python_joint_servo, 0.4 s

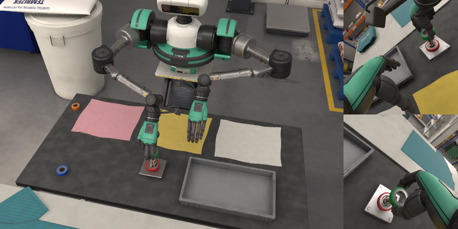R joints 92 22 -95 87 52 -70 72, 591 -5 110, 0 0 -100, 100 1 0, 46, tips 15 16 124, 24 76 125, 6 78 125, -10 42 56, -22 41 51. L joints 103 58 -101 129 53 -74 79, 458 139 147, 0 0 -100, -100 0 0, 96, tips 15 12 123, 21 -106 124, 4 -106 125, -13 -107 122, -28 -104 102. Torso joints 262. Base. Camera 1518 296 1193, -72 -17 -67, -24 97 1
right.servo_j([1.612, 0.384, -1.650, 1.512, 0.902, -1.219, 1.265])
right.gripper.move(0.046)
right.move_thumb(0.015, 0.016, 0.124)
right.move_index(0.024, 0.076, 0.125)
right.move_middle(0.006, 0.078, 0.125)
right.move_ring(-0.010, 0.042, 0.056)
right.move_little(-0.022, 0.041, 0.051)
left.servo_j([1.803, 1.008, -1.769, 2.257, 0.927, -1.283, 1.375])
left.gripper.move(0.096)
left.move_thumb(0.015, 0.012, 0.123)
left.move_index(0.021, -0.106, 0.124)
left.move_middle(0.004, -0.106, 0.125)
left.move_ring(-0.013, -0.107, 0.122)
left.move_little(-0.028, -0.104, 0.102)
torso.move(0.262)
base.move(0.000, 0.000, 0.000)

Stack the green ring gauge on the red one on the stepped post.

right.servo_j([1.537, 0.361, -1.686, 1.469, 0.824, -1.157, 1.303])
right.gripper.move(0.031)
right.move_thumb(0.016, 0.038, 0.120)
right.move_index(0.023, 0.065, 0.123)
right.move_middle(0.005, 0.068, 0.122)
right.move_little(-0.021, 0.041, 0.051)
left.servo_j([1.804, 1.010, -1.769, 2.258, 0.927, -1.284, 1.375])
